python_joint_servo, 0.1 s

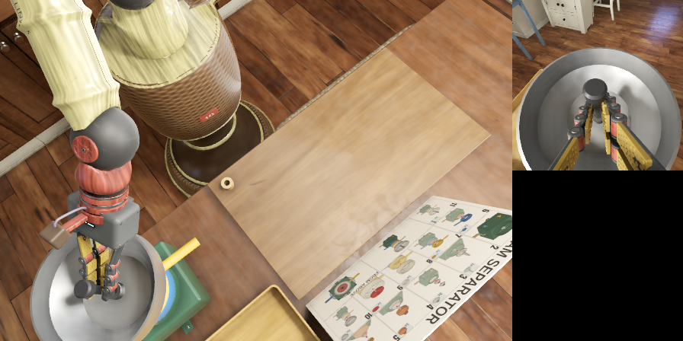R joints 20 6 16 111 -69 28 -83, 567 -350 331, 36 -59 -72, -86 -50 -2, 12. Torso joints 189. Camera 764 -96 939, -34 10 -94, 54 83 -11
arm.servo_j([0.352, 0.099, 0.278, 1.930, -1.210, 0.495, -1.442])
arm.gripper.move(0.012)
torso.move(0.189)

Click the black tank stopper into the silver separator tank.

arm.servo_j([0.356, 0.096, 0.267, 1.934, -1.188, 0.489, -1.467])
arm.gripper.move(0.000)
